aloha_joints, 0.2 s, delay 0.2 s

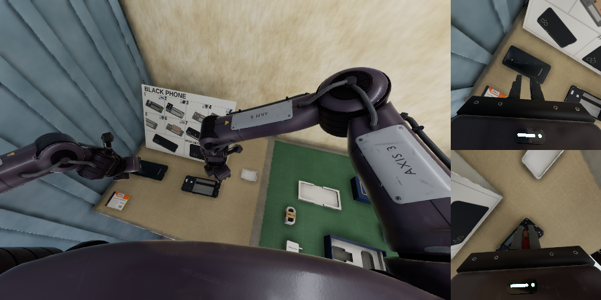R joints 97 -5 -120 86 -59 9 52, 418 65 910, -1 0 -100, -78 -63 1, 10. L joints 95 96 -114 130 -54 -31 -51, 402 382 971, 44 12 -89, 26 -97 0, 17. Torso joints 810. Base. Head 5 54. Camera 128 10 1511, 58 5 -81, 9 -100 0
[1.658, 1.682, -1.987, 2.266, -0.949, -0.543, -0.894, 0.16, 1.688, -0.080, -2.103, 1.500, -1.038, 0.155, 0.914, 0.10, 0.810, 0.000, 0.000, 0.000, 0.089, 0.942]

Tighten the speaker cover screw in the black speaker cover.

[1.659, 1.682, -1.985, 2.267, -0.953, -0.542, -0.892, 0.16, 1.769, -0.133, -2.198, 1.525, -0.928, 0.220, 0.113, 0.00, 0.809, 0.000, 0.000, 0.000, 0.091, 0.943]
